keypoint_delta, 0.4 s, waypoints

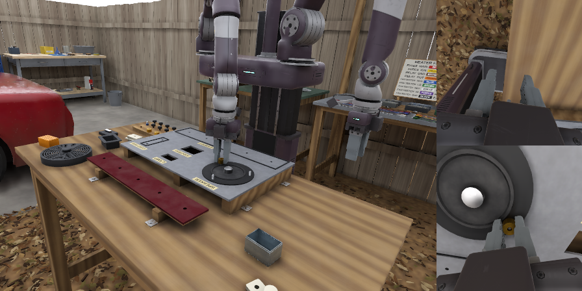R 26 340 805, 0 100 0, -95 0 31, 18. L 400 279 735, 0 100 0, -73 0 -69, 38. Base. Camera 413, 2 35 94, 100 -5 0

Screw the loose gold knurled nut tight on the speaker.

R500500500471499493528499508 L500500501500500499500500499 B500500500
